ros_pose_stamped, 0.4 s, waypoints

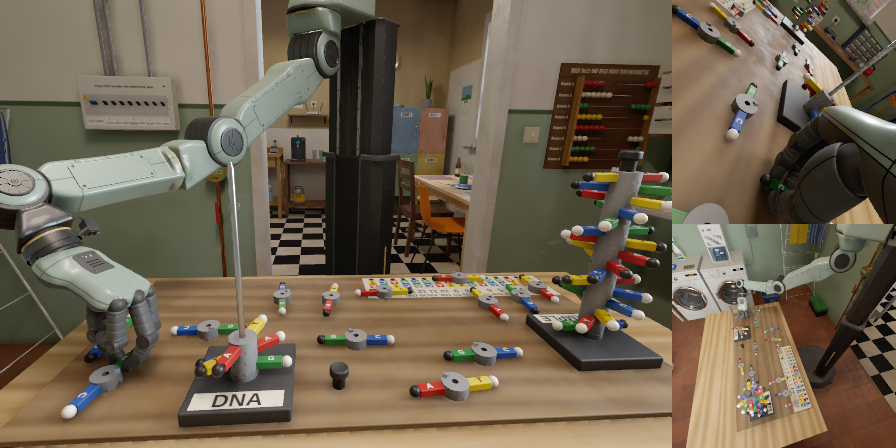R 665 260 29, 5 10 -99, -60 80 5, 8, tips 19 43 148, 30 70 149, 8 71 149, -13 49 74. Base. Camera 742 772 342, -68 -69 -26, -72 70 1
pose: {position: {x: 0.6649, y: 0.2601, z: 0.0289}, orientation: {x: -0.313, y: 0.948, z: 0.041, w: 0.041}}
gripper: {position: 0.0084}
thumb: {thumb_x: 0.0194, thumb_y: 0.0427, thumb_z: 0.1478}
index: {index_x: 0.0302, index_y: 0.0698, index_z: 0.1494}
middle: {middle_x: 0.0076, middle_y: 0.0706, middle_z: 0.1491}
ring: {ring_x: -0.0134, ring_y: 0.0485, ring_z: 0.0739}
base: {forward: 0.0000, left: 0.0000, turn_left: 0.000}

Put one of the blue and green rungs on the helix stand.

pose: {position: {x: 0.6625, y: 0.2635, z: 0.0616}, orientation: {x: -0.275, y: 0.960, z: 0.039, w: 0.043}}
gripper: {position: 0.0000}
thumb: {thumb_x: 0.0214, thumb_y: 0.0586, thumb_z: 0.1428}
index: {index_x: 0.0292, index_y: 0.0608, index_z: 0.1464}
middle: {middle_x: 0.0072, middle_y: 0.0627, middle_z: 0.1462}
ring: {ring_x: -0.0133, ring_y: 0.0495, ring_z: 0.0699}
base: {forward: 0.0006, left: 0.0000, turn_left: 0.000}
